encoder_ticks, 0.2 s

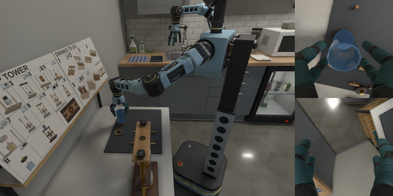R joints 149 43 -121 113 -48 88 148, 378 -161 478, 0 0 -100, 0 100 0, 112, tips 19 -66 131, 19 66 131, -19 66 131, -19 -66 131. L joints 46 55 -56 72 69 -79 61, 505 411 109, 0 0 -100, -66 -76 0, 61, tips 19 39 131, 19 -39 131, -19 -38 131, -19 38 131. Torso joints 784. Base. Camera -142 1022 719, 49 -71 -50, -84 -55 -3
3742,2542,671,3337,1499,3054,3727,112,19,-66,131,19,66,131,-19,66,131,-19,-66,131,2566,2674,1411,2872,2827,1154,2744,61,19,39,131,19,-39,131,-19,-38,131,-19,38,131,784,0,0,2048

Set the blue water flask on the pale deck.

3742,2542,671,3337,1499,3054,3726,112,19,-66,131,19,66,131,-19,66,131,-19,-66,131,2566,2674,1411,2873,2827,1154,2744,54,19,33,131,19,-33,131,-19,-32,131,-19,32,131,784,0,0,2048
